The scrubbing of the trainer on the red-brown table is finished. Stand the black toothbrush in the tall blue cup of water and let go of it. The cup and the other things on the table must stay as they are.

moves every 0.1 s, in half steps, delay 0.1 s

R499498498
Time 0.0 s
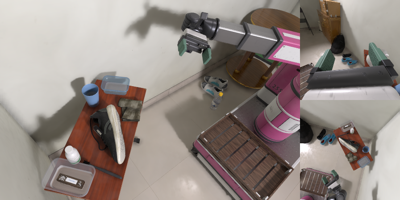C552 R551616390497507400405469501094e578616437

R495500491504502505500
R489504483507508512500
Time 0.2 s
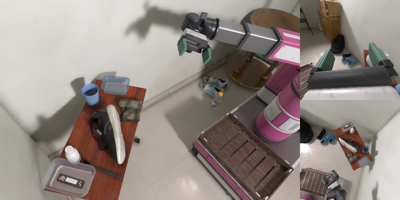C552 R551617390496508400405468501094e578616436

R477512467511514524500
R462518451520522535500
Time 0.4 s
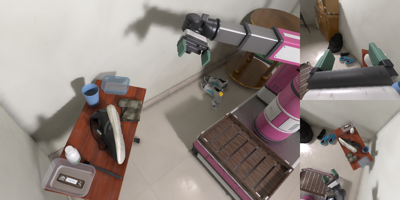C552 R549618387491511401408460504094e579615434

R452524439529526543500
R451530431535526549500
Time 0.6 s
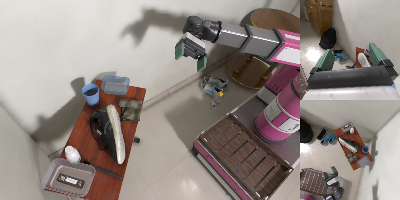C552 R544620380480518404416446508094e579615427

R449534428540526548500
R448536427544524547500
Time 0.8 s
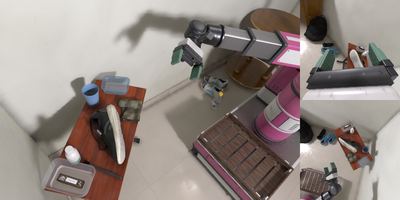C552 R539624373467526409428431506094e580614418

R448538427549522543500
R448542427554520539500
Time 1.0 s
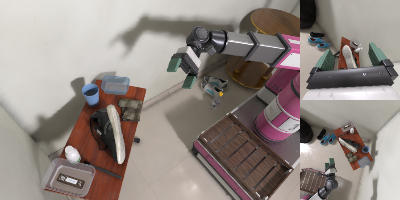C552 R534628365456534417440420499094e580614408

R447544425557518534500
R448546424559516530483
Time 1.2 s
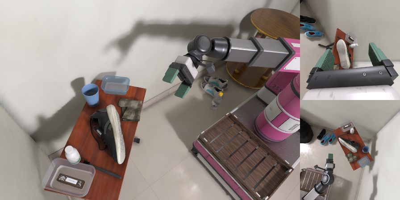C552 R528633357446544428450415486094e580615397

R447550422563514525500
R448556421565510518462
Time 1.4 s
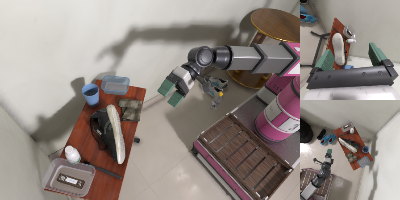C552 R523638349438552442457415469093e578616384

R447560419567506511500
R447562419568504505475
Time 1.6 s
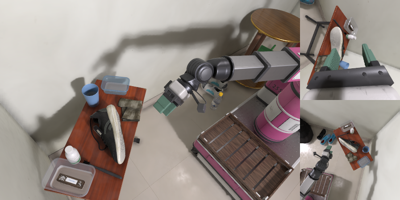C552 R518645341434561457460422451056e574617370

R447566419566502500500
R447570419563498494496
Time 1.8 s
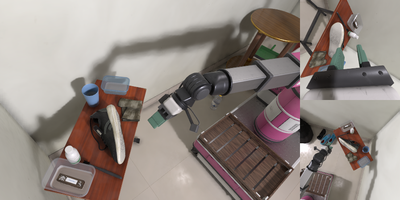C552 R512652332433569473461436434037e568620355

R447576422561496490500
R447578425557492488500
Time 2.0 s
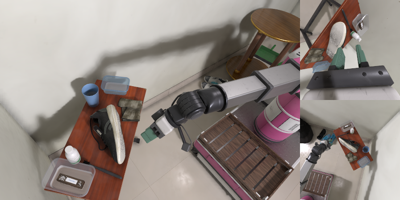C552 R507660323435575488460453421033e561624341

R446582431553490487500
R445586436549490485500
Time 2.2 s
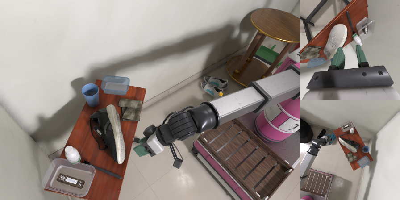C552 R501669316439579501461471412033e553630328

R446590451543492487500
R449588464534492489500
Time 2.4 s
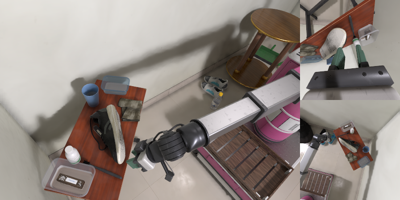C552 R496678310443581512463488408033e546638317

R458574482524494492500
R471552495513496495500
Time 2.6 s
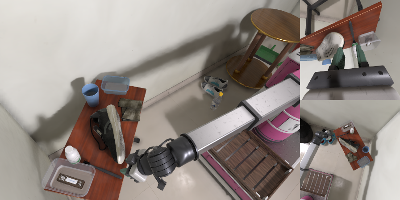C552 R491687308445581519465498406033e540645312

R486530501
hold
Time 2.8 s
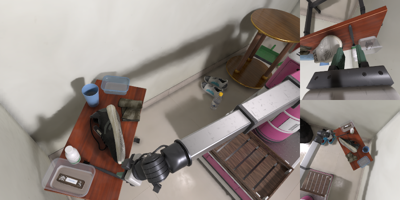C552 R489691308445581520466501406033e538649311

hold
hold
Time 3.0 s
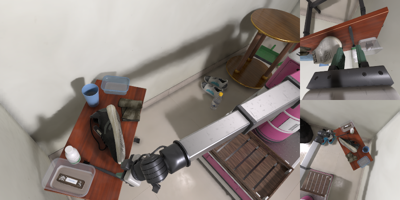C552 R489691308445581520466500406033e538649311

hold
hold
R498496501
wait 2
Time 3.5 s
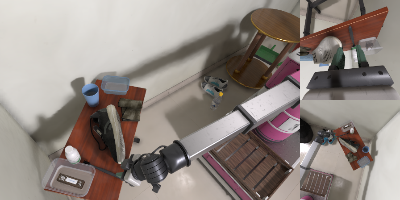C552 R489690308445581520466500406033e537649311

R499500498
R492508499
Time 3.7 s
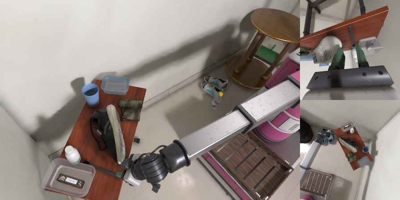C552 R489691308445581520466500406033e537649311

R483522501
R471542502
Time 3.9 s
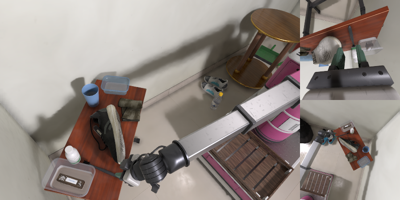C552 R487693308445581520466500406033e536651311

R464556506500502500500
R465556507
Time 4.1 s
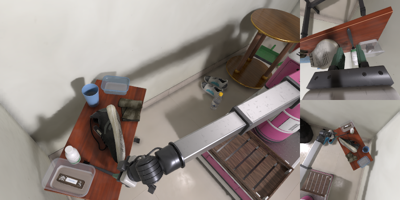C552 R484699308446581520465500406033e532656311

R472546507
R481534505
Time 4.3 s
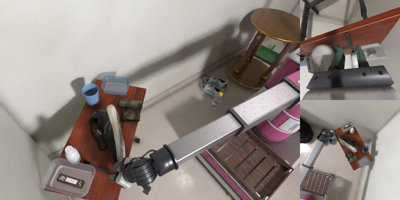C552 R480704309445581520465500406033e529661312

R488522504
R492512503
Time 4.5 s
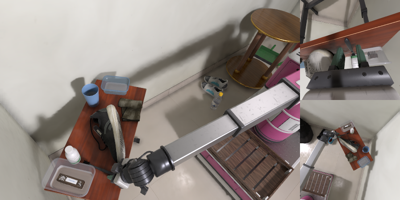C552 R479707310446581520465500406033e528664312

R496506501
R497502500
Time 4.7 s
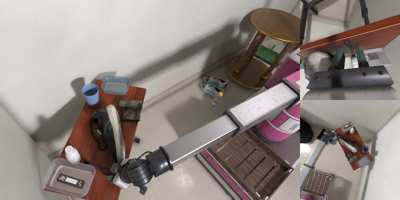C552 R478708310446581520465500406033e527664312

R500500500500500500467
hold
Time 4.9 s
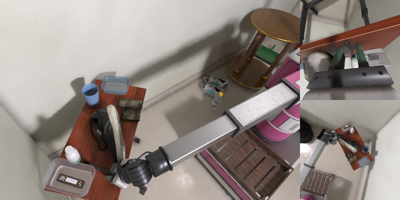C552 R478708310446581520465500406033e527665312

hold
hold
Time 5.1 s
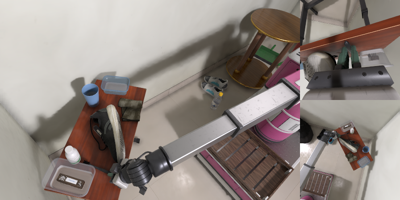C552 R478708310446581520465500406010e527665312

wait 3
R500480500
R500456500
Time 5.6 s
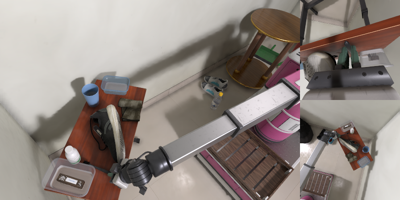C552 R478708310446581520465500406010e527664312

R498424501
R498400504497502500500
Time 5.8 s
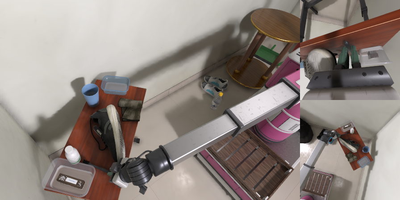C552 R478702310446581520465500406010e527657312

R496382511488512504500
R491376517479522509500
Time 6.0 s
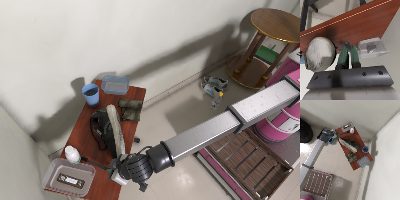C552 R478691310446582520464498407010e527646314

R485382527467534513500
R481394535457544516500
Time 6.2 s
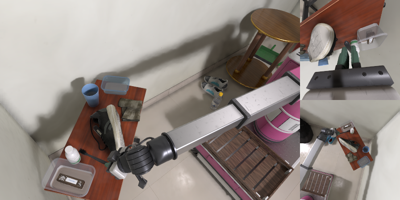C552 R477678312445581517455489411010e526635317

R477408546453548514500
R473416554451548513500
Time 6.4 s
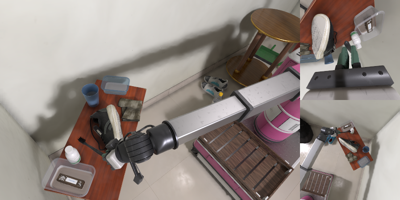C552 R475668316443581513442472423010e525626323

R470424562450546511500
R468430566450546511500
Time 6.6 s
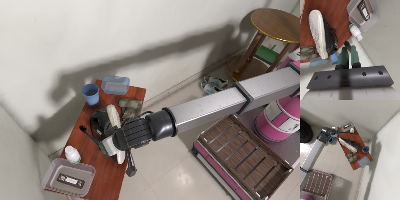C552 R472659322442581509432457441010e523619331

R464440574451546508500
R462446578451546505500
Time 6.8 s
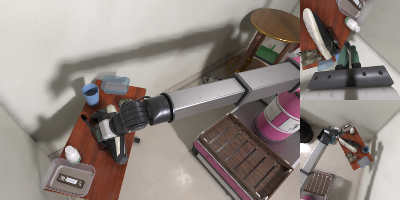C552 R468652329440580504425446462010e520614340

R460454582450546504500
R460458582448548502500
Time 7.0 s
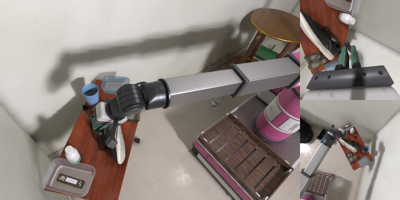C552 R464647338440580499421440485010e516610350

R460464585449546499500
R458470586449546497500
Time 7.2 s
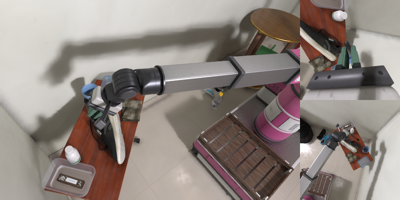C552 R460643347439579495421440510010e513606360

R458476589448546495500
R459480588449546494500
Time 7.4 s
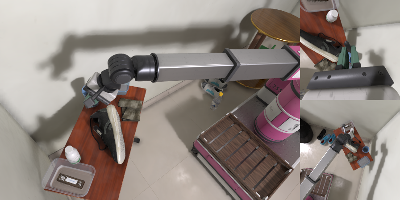C552 R455640356439579490423445534010e508604370

R459484588451544493500
R458488589450544491500
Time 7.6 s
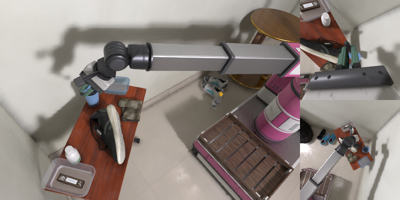C552 R451639365439578485429456555010e504603380

R456494590450544488500
R456500590451544485500
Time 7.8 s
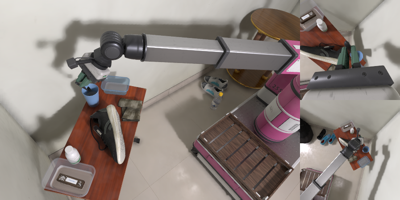C552 R446638375440577481438470573010e499603391

R458512589459538486500
R461522586469528489500
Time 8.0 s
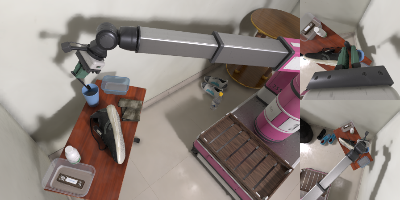C552 R441638384441577476449487585010e494604401

R472526562482516494500
R484526535
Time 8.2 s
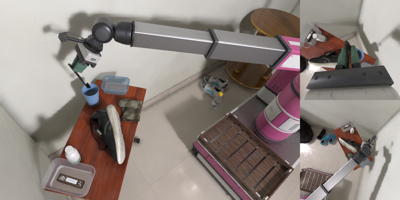C552 R437641393442577474457498590010e490607409

R494514512499502498500
R498504504
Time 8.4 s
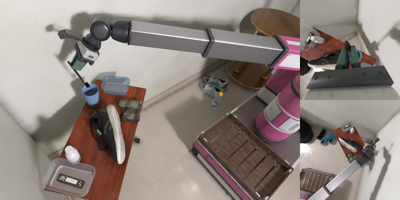C552 R436644395442577474458499591010e489609411

hold
hold
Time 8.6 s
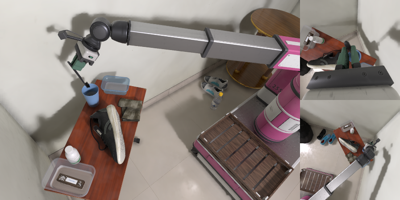C552 R436645396442577473458500591010e489609411

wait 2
R502496496
R502496493
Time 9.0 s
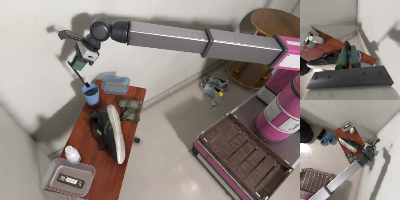C552 R436644396442577473458500591010e489609411

R502496493
hold
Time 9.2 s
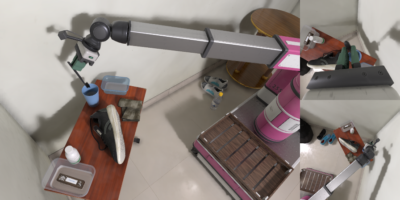C552 R436644395442577473458500591010e489609410

hold
R500500500
R501512502
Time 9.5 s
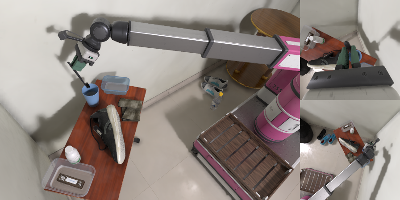C552 R436644395442577473458500591010e489609410

R504528502
R505552503
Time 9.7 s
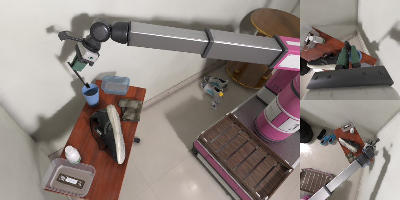C552 R436646395442577473458500591010e490612410

R505570503
R505582503
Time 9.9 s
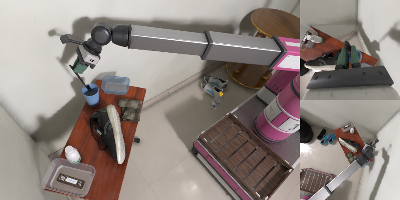C552 R436653396442577473458500591010e490618411

R506580501
R506570501
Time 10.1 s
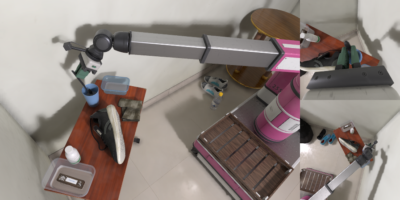C552 R437661396442577473458500591010e491626411

R504554499
R503540500
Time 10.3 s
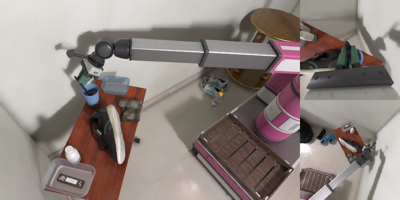C552 R437668396442577473458500591010e491632411

R503528500
R503516500
